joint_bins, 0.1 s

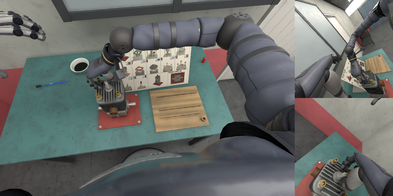R joints 76 24 -89 104 77 -51 -2, 444 69 259, 1 0 -100, 14 99 0, 29, tips 9 23 124, 23 67 125, 6 68 125, -10 40 66, -21 39 60. L joints 43 71 -20 119 124 -65 -35, 420 203 480, 11 -41 -90, -23 87 -43, 96, tips 15 23 117, 21 -116 117, 4 -117 119, -12 -118 115, -28 -114 94. Torso joints 768. Base. Head -16 63. Camera 112 -15 731, 43 -13 -89, -27 -96 0

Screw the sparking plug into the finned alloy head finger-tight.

128 126 127 131 124 127 134 73 128 128 129 128 128 128 128 128 128 128 128 128 128 128 128 126 130 130 128 130 129 126 255 128 128 128 128 128 128 128 128 128 128 128 128 128 128 128 128 128 128 128 128 128
